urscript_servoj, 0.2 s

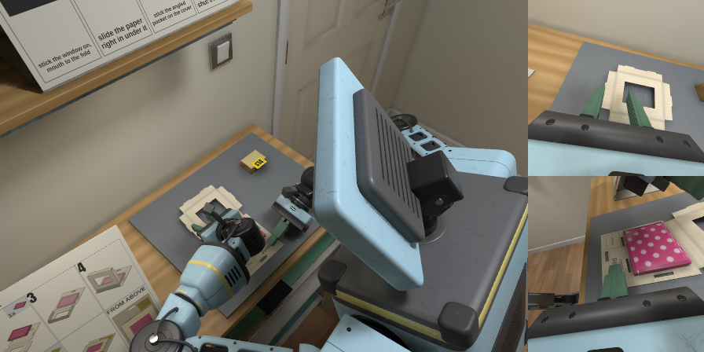R joints 87 47 -86 120 -96 27 -23, 410 -10 29, 9 86 -51, 99 -10 0, 0. L joints 104 32 -95 117 21 -78 89, 575 87 77, 82 -8 -57, -10 -99 0, 39. Torso joints 413. Base. Camera 90 478 990, 38 -52 -76, -79 -61 3
servoj([1.5175, 0.8139, -1.5052, 2.0930, -1.6800, 0.4777, -0.4031]) # right
rq_move(255) # right
servoj([1.8235, 0.5670, -1.6616, 2.0353, 0.3607, -1.3628, 1.5455]) # left
rq_move(165) # left
set_torso([0.413])
set_base([0.000, 0.000, 0.0000])

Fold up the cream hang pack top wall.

servoj([1.5172, 0.8054, -1.5169, 2.0798, -1.6947, 0.4962, -0.3917]) # right
servoj([1.8698, 0.5461, -1.6396, 1.9487, 0.5656, -1.3217, 1.4623]) # left
rq_move(164) # left
set_torso([0.412])
set_base([0.000, 0.000, -0.0001])
